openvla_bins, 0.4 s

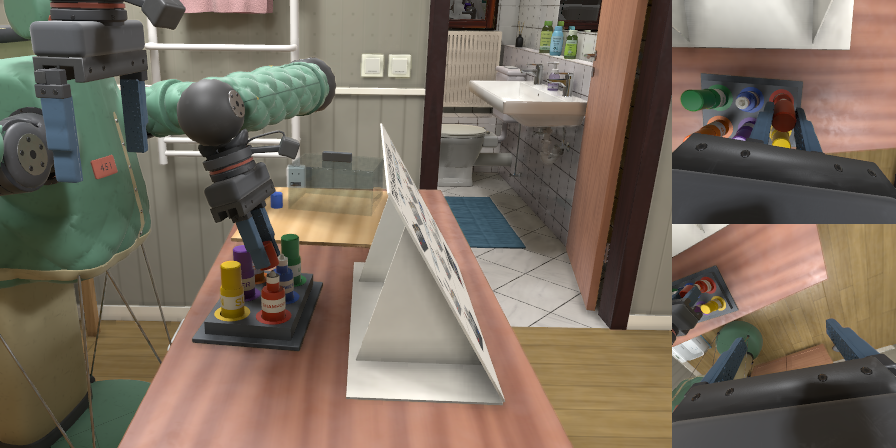R -221 -68 585, -1 94 34, -19 33 -93, 110. L -99 43 858, 32 92 23, -27 33 -91, 28. Camera 453, 1 -94 -34

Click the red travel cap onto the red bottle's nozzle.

128 128 128 128 128 128 255 128 135 130 126 128 129 0
